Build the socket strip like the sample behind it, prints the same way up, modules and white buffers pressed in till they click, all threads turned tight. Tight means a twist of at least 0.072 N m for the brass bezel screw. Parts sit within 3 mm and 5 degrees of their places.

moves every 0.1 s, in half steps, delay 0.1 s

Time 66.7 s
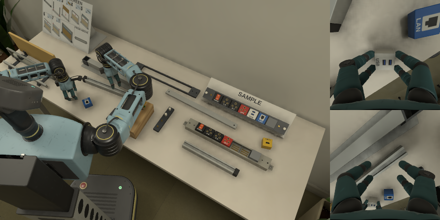C557 R419774476500600500543500410057t518463631i519537631m481536631r481463631e466713416 L358789466500600499523499403040t519528631i519472631m481472631r481528631e297717422

L499494497r500450468
L499482497502500501500t500465483
L499462497t500466483
L501438498
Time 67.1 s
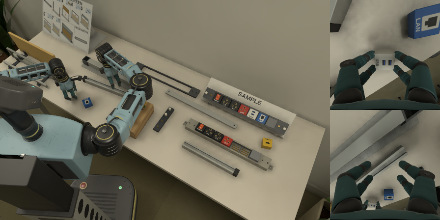C557 R419774476500600500543500410057t518463631i519537631m481536631r481463631e466713416 L358788466500600500523499403036t519525630i519473631m481473631r481526630e297716422

R494498494 L499426502500494500500
R486498488 L497428505500484500500
R465498476 L490446513500466500500
R441500463 L484468521499444502500
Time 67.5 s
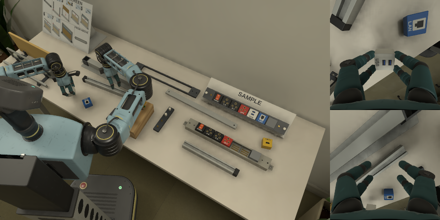C557 R418774475500600500543500410057t518463631i519537631m481536631r481463631e466713416 L358778466500600500526500403036t519525630i519473631m481473631r481526630e296712422

R411500446 L479486530500418500500
R387500431 L477496533500394500500
R374500421499498502500 L475498537500378500500
R371500419 L475498537499370502500
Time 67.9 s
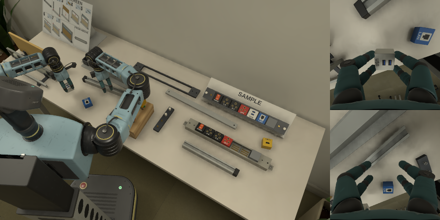C557 R406774468500600500543500410057t518463631i519537631m481536631r481463631e463713417 L355774470500600500562500421036t519525630i519473631m481473631r481526630e296711422

R383502426 L476498535501376503500
R403504439 L476498535502390501500
R431512455 L479500530502412501500
R460526473 L486498522502438501500
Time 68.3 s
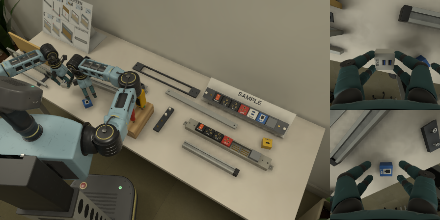C557 R386774457500600500544500410057t518463631i519537631m481536631r481463631e453714420 L351774477500600499598500479036t519525630i519473631m481473631r481526630e297712423

R481536485 L490498513502462501500
R494536494 L497498505
R499528497
R501514498 L501498498500498500500
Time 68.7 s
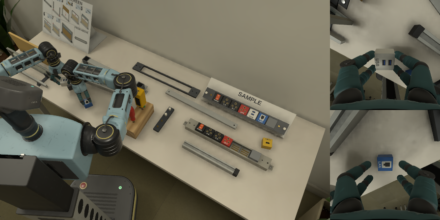C557 R381779453500600500544500410057t518463631i519537631m481536631r481463631e449716420 L349774480500600500600500508036t519525630i519473631m481473631r481526630e298712423

hold
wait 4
R503498499
hold
hold
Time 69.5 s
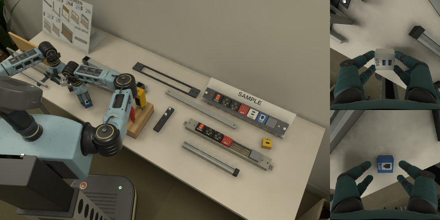C557 R381781453500600500544500410057t518463631i519537631m481536631r481463631e449717420 L349774480500600500600500509036t519525630i519473631m481473631r481526630e298712423

hold
R501510498
R500522496501498498500
R500532496
R499536497t500505500i500495500m500495500r500505500
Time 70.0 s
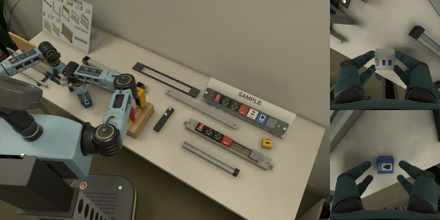C557 R381783453500600500544500410057t518463631i519537631m481536631r481463631e449718420 L349774480500600500600500509036t519525630i519473631m481473631r481526630e298712423

R501530498
R501522498t500505500r500505500
Rt500505500i500495500m500495500r500505500 L502498497
Rt500505500i500495500m500495500r500505500
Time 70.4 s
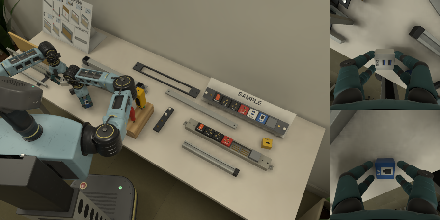C557 R381788453501600500545500411049t518468631i519533631m481533631r481467631e448720419 L349774480500600500600500509036t519525630i519473631m481473631r481526630e298712423

Rt500505500r500505500
Rt500505500i500496500m500495500r500505500
Rt500501500i500499500m500499500r500501500
Rt500514496i500478494m500478494r500521494
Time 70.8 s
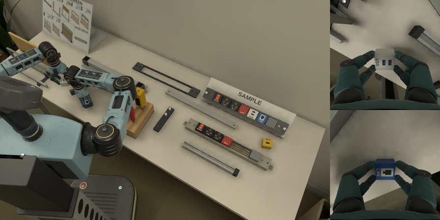C557 R381788453500600500545500411041t518472631i519530631m481529631r481472631e448720419 L349774480500600500600500509036t519525630i519473631m481473631r481526630e298712423

Rt500528488i500459481m500459481r500540481
Rt500537481i500448467m500449467r500551467
R501492498t500535482i500449468
R501482498r500548469
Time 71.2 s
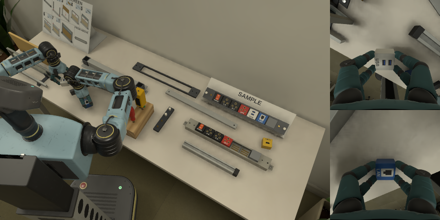C557 R381788453500600500545500411037t518475630i519528631m481527631r481474630e448720419 L349774480500600500600500509036t519525630i519473631m481473631r481526630e298712423

R501462498i500449467m500449467
R501438498
R505426498499496502500
R513426501499486502500
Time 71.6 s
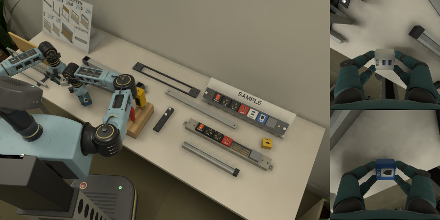C557 R381782453500600500545500411037t518475630i519528631m481527631r481475630e449718420 L349774480500600500600500509036t519525630i519473631m481473631r481526630e298712423

R528440507500468500500 L507494495500494500500
R545456514500448500500 L517486491500486500500e509486505
R562468521500424500500 L534468480500466500500e514480508
R575472526500400500500 L557448468500442500500
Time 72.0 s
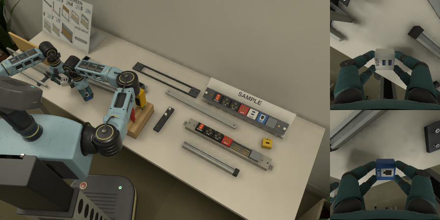C557 R384773455500600500557500418037t518475630i519528631m481527631r481475630e453713420 L350773479500600500599500511036t519525630i519473631m481473631r481526630e298711423

R585472529500382500500 L575430455500422500500t500467484m500551466
R590472532500370500500 L585422449500410500500
R591472530500366500500 L581428453499418502500
R590474532501364498500 L562444463499434502500
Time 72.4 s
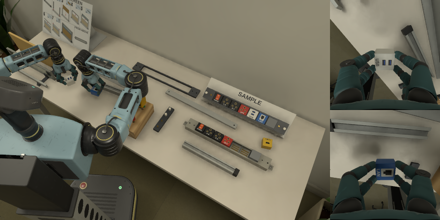C557 R399768460499600500597501474037t518475630i519528631m481527631r481475630e462711418 L362762473500600501585499553037t519526630i519473631m481473631r481526630e301706424

R590472532501362498500 L540464477499458502500
R588472531501362498500 L518480487500478500500
R588472531500362500500 L506492494
R588472531500362500500
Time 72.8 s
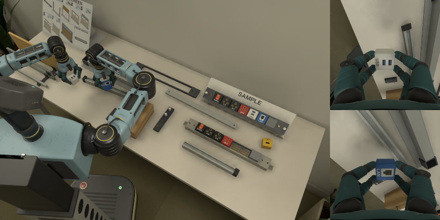C557 R413764465500600500587500549037t518475630i519528631m481527631r481475630e470709415 L369756469499600500570500571037t519526630i519473631m481473631r481526630e305703426

R590472532500364500500
R590472532500368500500
R585474529500378500500t501533483m500449466
R575476526501394498500e518484487
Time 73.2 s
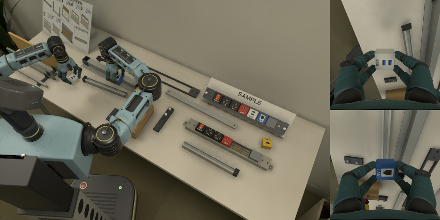C557 R426760470499600500539500592037t518475630i519528631m481527631r481475630e476707411 L369756469500600500570500572037t519526630i519473631m481473631r481526630e305703426

R560480520501418498500
R542484514501442498500
R527490508500464500500
hold
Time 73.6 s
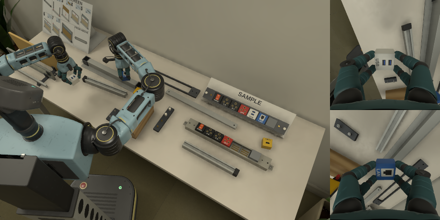C557 R437757474500600500488500599037t519475630i519528631m481527631r481474630e479705409 L369756469500600500570500572037t519526630i519473631m481473631r481526630e305703426

hold
hold
R499498497501500498500
hold
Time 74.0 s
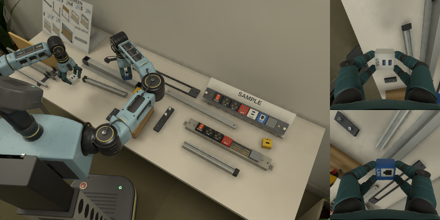C557 R439756474499600500480500598037t519475630i519528631m481527631r481474630e479705409 L369756469500600500570500572037t519526630i519473631m481473631r481526630e305703426

hold
hold
Rt500533484
hold
R497498498
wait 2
